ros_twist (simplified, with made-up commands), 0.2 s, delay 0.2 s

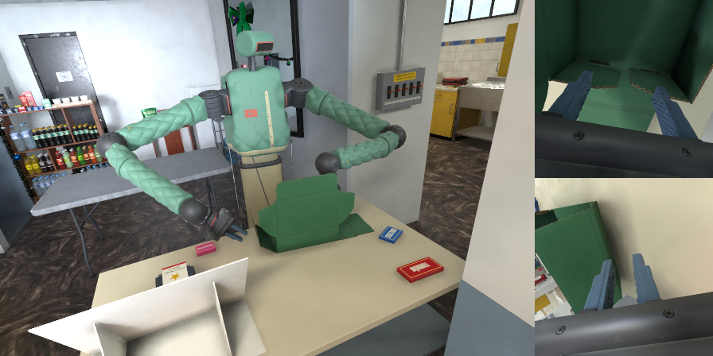R 739 -185 65, -4 73 -68, 3 -68 -73, 22. L 711 167 84, 0 1 -100, -100 0 0, 72. Base. Camera 1653 -169 676, -91 10 -39, 15 98 -10

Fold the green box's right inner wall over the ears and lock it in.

right_twist: {linear: {x: -0.002, y: 0.000, z: -0.004}, angular: {x: 0.00, y: 0.00, z: 0.00}}
right_gripper: {position: 0.022}
left_twist: {linear: {x: 0.000, y: 0.000, z: 0.000}, angular: {x: 0.00, y: 0.00, z: 0.00}}
left_gripper: {position: 0.074}
cmd_vel: {linear: {x: 0.000, y: 0.000}, angular: {z: 0.00}}
